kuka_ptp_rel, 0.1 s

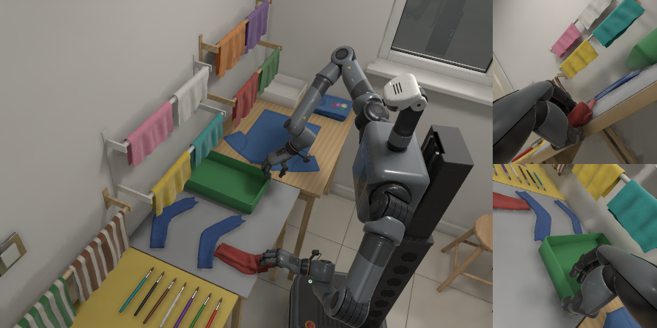R joints 99 91 -124 136 -143 38 -101, 408 -212 126, -1 -1 -100, 97 23 -1, 35, tips 17 21 124, 26 72 125, 6 72 125, -15 73 121. L joints 23 56 -99 100 -72 -82 137, 404 147 11, 76 -7 -65, -65 5 -76, 17, tips 17 -31 123, 25 -64 124, 6 -64 125, -14 -63 121. Torso joints 668. Base. Camera 465 1039 1346, 4 -73 -68, -99 -12 7

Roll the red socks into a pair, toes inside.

R: GRIP(35.1)
L: GRIP(0.0)
